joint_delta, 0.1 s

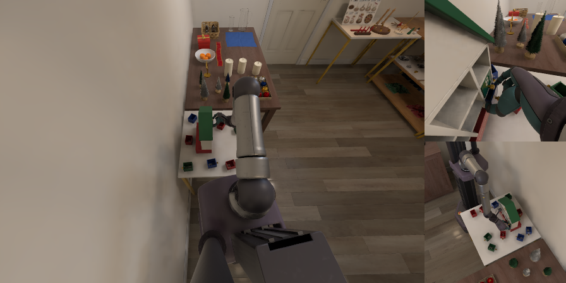R joints 10 74 -4 87 -56 -41 76, 639 16 95, 11 61 -78, 98 -18 0, 32, tips 16 13 124, 15 76 125, 6 45 62, -10 43 56, -22 42 51. Torso joints 806. Base. Camera 9 141 935, 49 -9 -87, -19 -98 0

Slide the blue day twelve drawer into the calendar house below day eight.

R511503498497480490509511t500491500i500511500m500499503r500499502l500499501 B500500500
